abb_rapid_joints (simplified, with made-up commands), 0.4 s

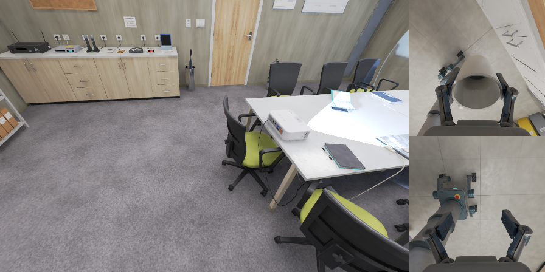R joints -24 2 -2 133 1 -108 3, 221 -228 127, 1 0 -100, 0 -100 0, 96. L joints 42 -16 14 76 -24 -115 38, 564 184 261, -1 0 -100, 74 -67 -1, 72. Torso joints 491. Base. Camera -434 3719 882, -75 17 -64, 19 98 3
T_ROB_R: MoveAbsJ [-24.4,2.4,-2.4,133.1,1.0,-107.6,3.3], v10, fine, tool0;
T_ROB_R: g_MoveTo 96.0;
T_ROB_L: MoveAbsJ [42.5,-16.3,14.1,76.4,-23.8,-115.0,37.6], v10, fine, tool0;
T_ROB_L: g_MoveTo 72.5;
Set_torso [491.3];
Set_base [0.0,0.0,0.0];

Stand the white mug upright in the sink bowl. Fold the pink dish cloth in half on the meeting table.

T_ROB_R: MoveAbsJ [-23.8,2.3,-2.3,132.6,1.0,-107.8,3.2], v20, fine, tool0;
T_ROB_L: MoveAbsJ [43.0,-16.1,14.2,75.3,-23.6,-114.6,37.8], v20, fine, tool0;
T_ROB_L: g_MoveTo 58.0;
Set_base [9.9,0.1,0.0];
